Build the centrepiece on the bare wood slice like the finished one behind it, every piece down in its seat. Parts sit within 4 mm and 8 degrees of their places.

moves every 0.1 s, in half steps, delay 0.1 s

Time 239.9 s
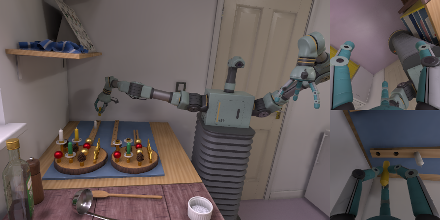C516 R392610605465593511459496409012t500487646i513508645m488507645e464554551 L648539465500600500400500501142t500582647i571459647m429459647e698507507

R584456391
R584460391
R585460389500500496500
R585462389
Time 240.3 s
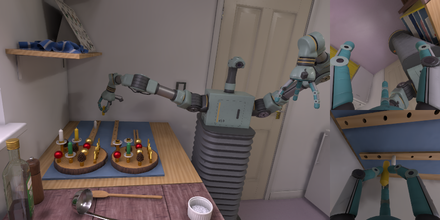C516 R404603587467594511459496409012t500487646i513508645m488507645e472542531 L648539465500600500400500501142t500582647i571459647m429459647e698507507

R585464389
R585468389498500495500
R585470389
R583472388e594478406
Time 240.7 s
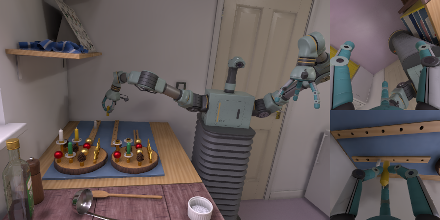C516 R416597569469594511459497409012t500487646i513508645m488507645e484536513 L648539465500600500400500501142t500582647i571459647m429459647e698507507

R585474389
R585474389499500497500
R585476389
R585478389498500495500
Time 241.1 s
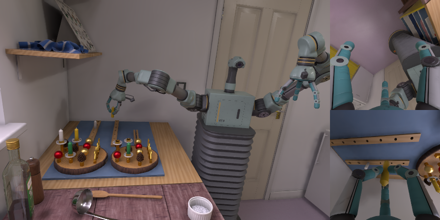C516 R429593550470595510459497409012t500487646i513508645m488507645e499533498 L648539465500600500400500501142t500582647i571459647m429459647e698506507

R583482386
R585484387
R585486387
R585490387499500497500e615520448
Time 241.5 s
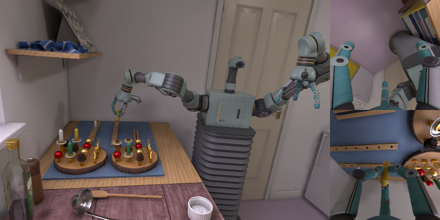C516 R442591532471595510459497409012t500487646i513508645m488507645e515534486 L648539465500600500400500501142t500582647i571459647m429459647e698506507

R585494389m520488486
R579502395497500497500
R573510405
R556522429
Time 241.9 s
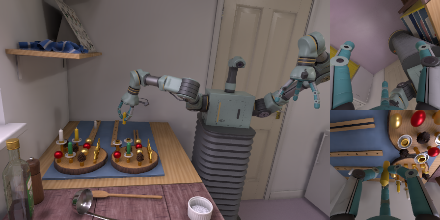C516 R454590514472596510458497409012t500487646i513508645m488507645e533538478 L648539465500600500400500501142t500582647i571459647m429459647e698506507

R536534453
R520540476
R508540492499498497500
R503532499
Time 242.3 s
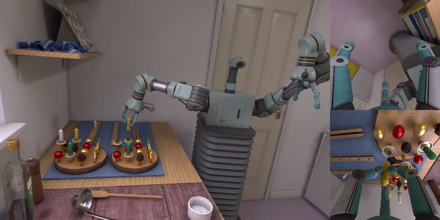C516 R461595503473596509458497409012t500487646i513508645m489507645e542544474 L648539465500600500400500501142t500582647i571459647m429459647e699506507

R499520502
R501512503
R501506503
hold
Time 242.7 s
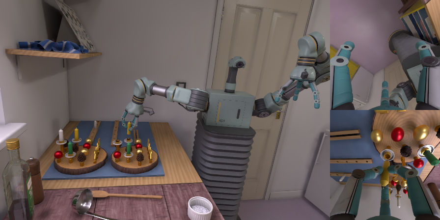C516 R461599503474596509459497409012t500487646i513508645m488507645e542547473 L648539465500600500400500501142t500582647i571459647m429459647e699506507

R501500503
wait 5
R499498502
hold
hold
hold
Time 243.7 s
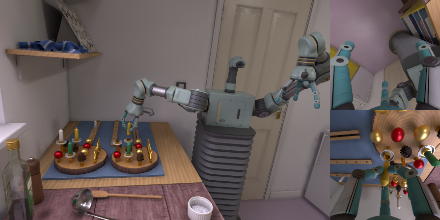C516 R461600503474596509459497409012t500487646i513508645m488507645e541548473 L648539465500600500400500501142t500582647i571459647m429459647e699506507

R501506503
R500514504499500497500i479486485m519488487
R500528504500500496500
R500536504
R500536504500500496500e493520497
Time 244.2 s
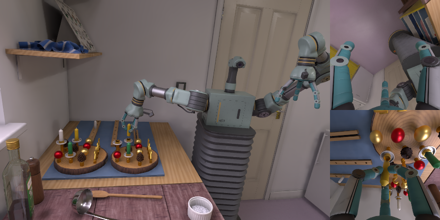C516 R461602503475596508459497409012t500487646i514508645m488507645e541549473 L648539465500600500400500501142t500582647i571459647m429459647e699506507

R500528504
R501516503
hold
hold
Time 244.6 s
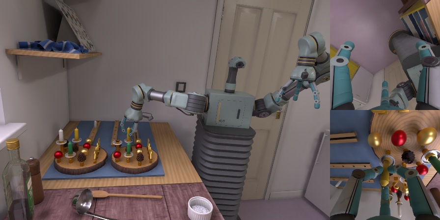C516 R461607503477597508459498409012t500487646i514508645m488507645e539552473 L648539465500600500400500501142t500582647i571459647m429459647e698506507

hold
hold
R501502503t500509496i488493494m510493495
R501508503t500501500i499500500m501500500
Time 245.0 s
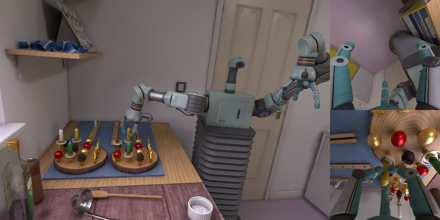C516 R461608503477597508459498409012t500487646i514508645m488507645e539552473 L648539465500600500400500501142t500582647i571459647m429459647e698506507

R501510503t500499500i501501500m499501500
R501508503t500498499i502501499m498501499
R501504503t500497499i503501499m497501499
R501498503t500493500i505502500m495502500
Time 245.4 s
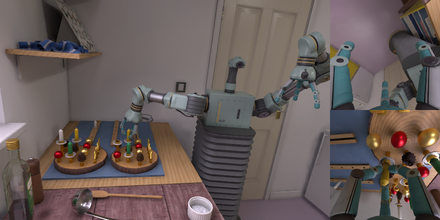C516 R461610503477597508459498409018t500484646i516509646m486509645e539553472 L648539465500600500400500501142t500582647i571459647m429459647e698506507

R501486503i504503501m495503501
R501470503i502502501m496502501
R501442503
R500416504t500499500
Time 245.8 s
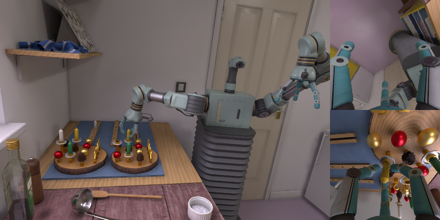C516 R461608503477597508459498409029t500478646i520512646m481511646e539553472 L648539465500600500400500501142t500582647i571459647m429459647e698506507

R493398510
R481392522
R459404548498502499500e455418537
R436424570497502497500e424422547
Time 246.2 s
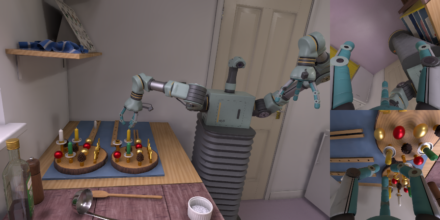C516 R460593505477597508459498409029t500477646i520512646m481511646e539542475 L648539465500600500400500501142t500582647i571459647m429459647e698506507

R418450591e401434555
R407472601497500497500
R403488606497500497500
R402500607497500497500
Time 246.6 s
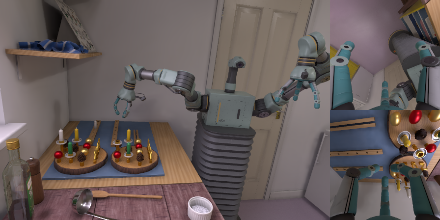C516 R447585518479597507458497409029t500477646i520512646m481511646e525531484 L648539465500600500400500501142t500582647i571459647m429459647e699506507

R404508608497500497500
R404516608497500497500
R404520608497498497500
R405526606
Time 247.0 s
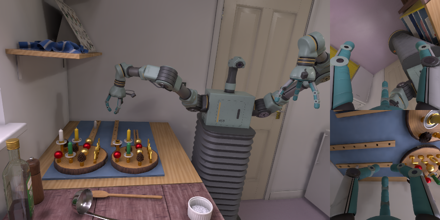C516 R432586535481598505458497409029t500477646i520512646m481511646e506528496 L648539465500600500400500501142t500582647i571459647m429459647e698506507

R405530606499500497500e394518595
R405534605499500497500
R407536605497500497500
R408540604497500497500
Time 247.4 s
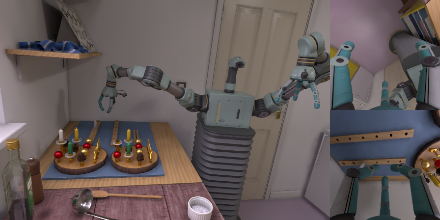C516 R417591552484599504459497409029t500477646i520512646m481511646e488530512 L648539465500600500400500501142t500582647i571459647m429459647e698507507

R408544604
R409548602497500497500
R410554600
R416560596
